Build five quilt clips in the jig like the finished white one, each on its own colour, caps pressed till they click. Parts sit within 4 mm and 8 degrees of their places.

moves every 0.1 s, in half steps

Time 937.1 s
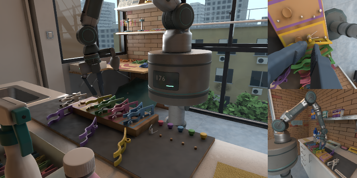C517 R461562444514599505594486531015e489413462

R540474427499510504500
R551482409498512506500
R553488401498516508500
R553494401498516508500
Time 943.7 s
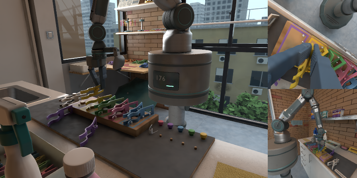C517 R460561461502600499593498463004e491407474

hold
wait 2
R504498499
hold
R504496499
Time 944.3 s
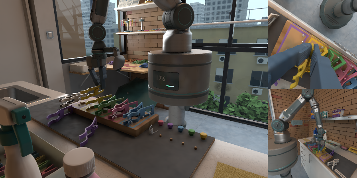C517 R460561461502600499593498463004e491407473

hold
hold
hold
R504508500500498500500
R506518500
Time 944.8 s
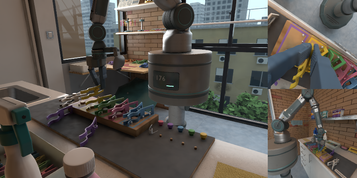C517 R460561461502600499593498464004e490407473

R506526500
R504528500
R503528501
R502528499
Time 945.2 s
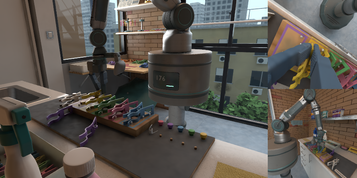C517 R460567461502600499593498464004e487411472

R502528499
R500526496
R502518495
R504514494
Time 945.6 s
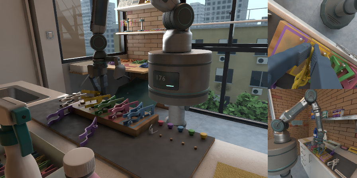C517 R460571461502600499593498464005e484415471

hold
hold
hold
R505498496
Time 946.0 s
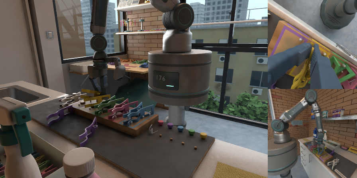C517 R460572462502600499593498463004e483415470

R505492496
R505490496
R506490498500498500500
hold
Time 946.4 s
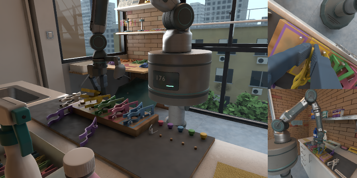C517 R460571461502600500593498464004e485414470

hold
hold
hold
R503496501
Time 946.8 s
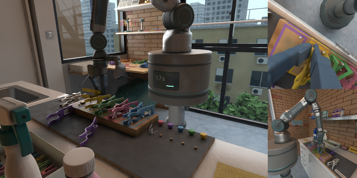C517 R460570461502600500593498465004e485414470

hold
R501496504
hold
hold
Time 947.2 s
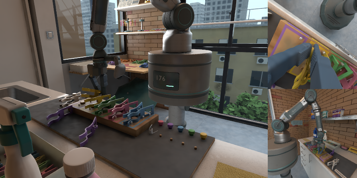C517 R460570461502600500593498464004e485414471

hold
R504484499
R504468499
R504450500
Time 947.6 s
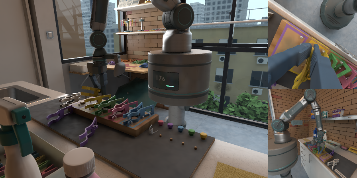C517 R460567461502600500593498465004e487411472

R504444500
R506464500500508496500
R507494497501514491500
R506516498501510491500
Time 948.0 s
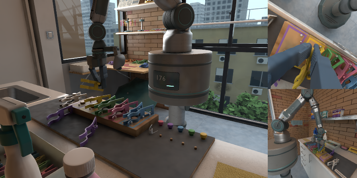C517 R461560461505600500591495460004e491407473

R504524498
R504526500
R503524501
R503524501
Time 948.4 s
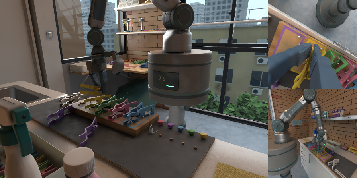C517 R461566461507600500591493458004e487411472

R503524501
R503522501
R502518499
R502512499
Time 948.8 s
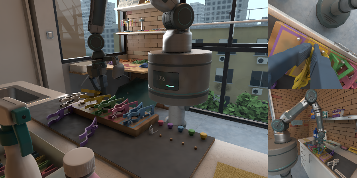C517 R461571461507600499591494458004e483415471

R504506500
R504504500
hold
hold
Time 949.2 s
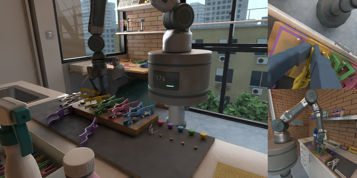C517 R461572461506600499591494458004e483416471

hold
R504494500
R504490500
R504488500
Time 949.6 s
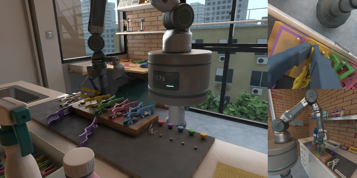C517 R461571461507600500591494458004e483415471

R504490500
R503492501
hold
hold
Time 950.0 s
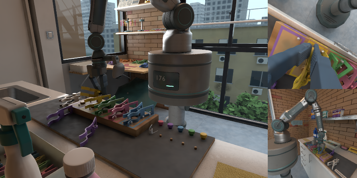C517 R461570461507600500591494458004e484415471

hold
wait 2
R504498498
hold
hold
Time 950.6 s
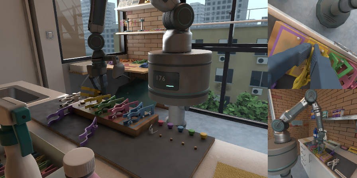C517 R461570460507600500591494458004e484415471

hold
R503484501
R503470501
R503450501
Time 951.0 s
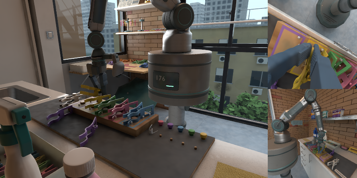C517 R461568460507600500591494458004e486412471

R504442500504500500500
R502462499506502499500
R499494498508502499500
R499516498505502498500
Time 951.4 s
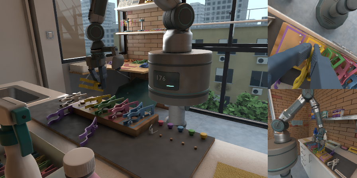C517 R461561460507600503590495457004e490408472

R502522499
R504524500
R503524501
R503526501
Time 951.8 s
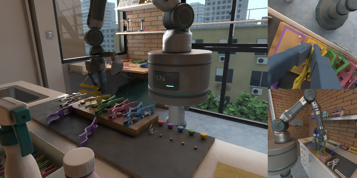C517 R461566460508600504590495457004e487412470

R503524501
R503522501
R502518499
R503512501
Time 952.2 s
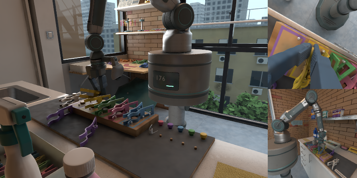C517 R461571460508600504590495457004e484416468

R504506500
hold
R504502498
hold
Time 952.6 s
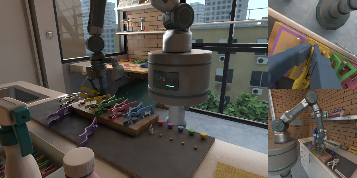C517 R461572460508600504590495457004e483417468

hold
R502494499
R502488499
R503486501
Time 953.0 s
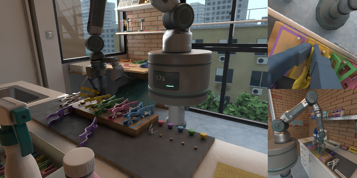C517 R461571460508600504590495457004e484416468

R504488500
hold
R503496501
hold
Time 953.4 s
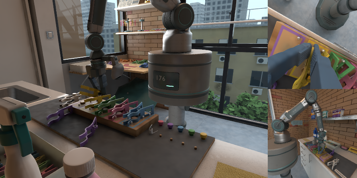C517 R461570460508600504590495457004e484415469

hold
hold
R503484501
R504470500
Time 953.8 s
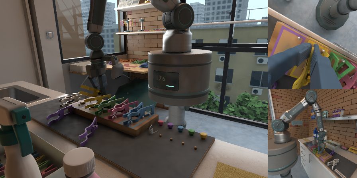C517 R461569460508600504590495457004e485414469

R504450500
R504442500
R504462498507500501500
R501494497514502502500
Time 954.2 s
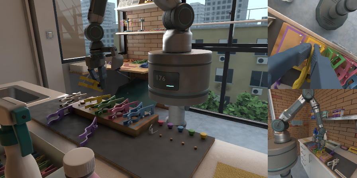C517 R461560460507600506590496457004e491407471

R498516496
R501524497
R503524501
R504524503499500503500
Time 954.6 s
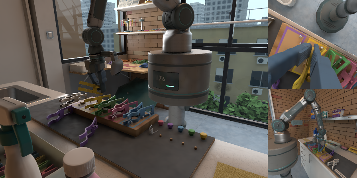C517 R461565459507599510590498456004e488411467

R503526501
R504526500
R502522499
R502520499
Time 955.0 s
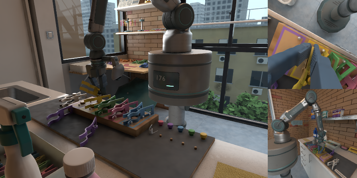C517 R461570460506599510590499456004e485415466

R502514499
R503506501
hold
hold
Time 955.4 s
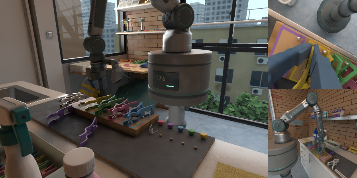C517 R461573460506599510590499456004e484417465

hold
hold
R502498499500500500510
R504498498500500500509
R504498500
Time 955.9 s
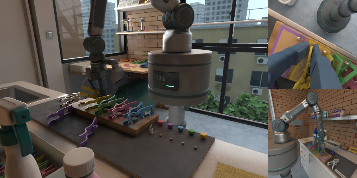C517 R461573459506599510590499456015e484417465

hold
R503492501
R504480500
R504464500
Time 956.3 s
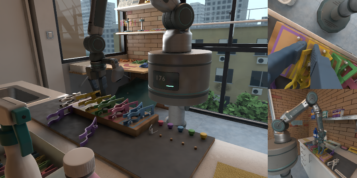C517 R461571459506599510590499456015e485416465

R502450499
R486450489
R463462474498502501500
R438476459495506503500
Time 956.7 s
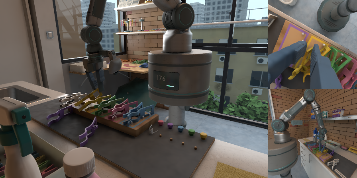C517 R457562457506599509590499455015e489411467

R422490449493508504500
R414498445494510505500
R414506444492510506500
R418514447492508507500
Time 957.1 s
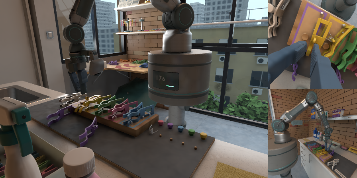C517 R439562445503600504586499449015e485417465

R427524454492508507500
R446528465494506506500
R469526479
R486520490
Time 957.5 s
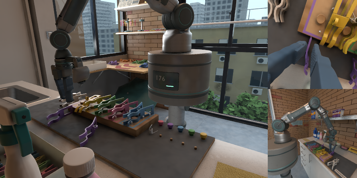C517 R426568438501600501584500446015e479427462

R495512496
R500506500
R503502501498500501500
hold
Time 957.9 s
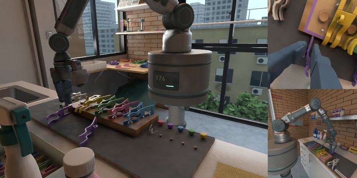C517 R425570437501600500584500446015e478429461

R503498501
hold
hold
R504508502
R502520503501502502500
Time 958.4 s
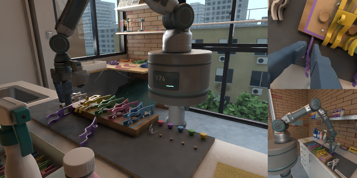C517 R425572438500600500584500446015e477429461

R501530502
R500532500
R501526502
R499516503
